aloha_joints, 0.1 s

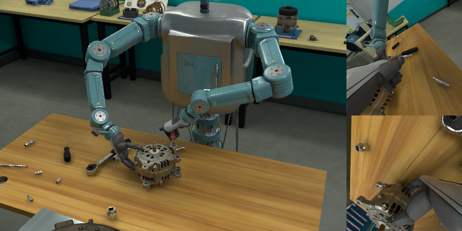R joints 89 28 -126 65 0 36 -111, 572 -71 94, 12 99 0, 2 0 -100, 80, tips 20 -1 125, 22 94 125, 3 94 125. L joints 87 28 -103 101 81 -41 6, 432 10 98, -15 2 -99, -36 93 7, 0, tips 54 -100 78, 24 -43 56, 6 -40 53. Torso joints 288. Base. Camera 1671 512 958, -81 -33 -48, -38 93 -1
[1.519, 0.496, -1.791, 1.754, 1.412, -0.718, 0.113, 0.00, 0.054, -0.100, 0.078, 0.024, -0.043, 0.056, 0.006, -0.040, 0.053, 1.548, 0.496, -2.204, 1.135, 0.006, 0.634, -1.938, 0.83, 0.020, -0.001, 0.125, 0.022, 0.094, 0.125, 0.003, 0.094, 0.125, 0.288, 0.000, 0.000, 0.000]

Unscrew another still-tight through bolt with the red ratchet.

[1.461, 0.551, -1.701, 1.646, 1.772, -0.892, -0.561, 0.00, 0.054, -0.100, 0.078, 0.023, -0.048, 0.055, 0.005, -0.046, 0.052, 1.542, 0.477, -2.204, 1.111, 0.011, 0.651, -1.925, 0.68, 0.025, 0.055, 0.114, 0.020, 0.058, 0.121, 0.004, 0.074, 0.123, 0.288, 0.000, 0.000, 0.000]
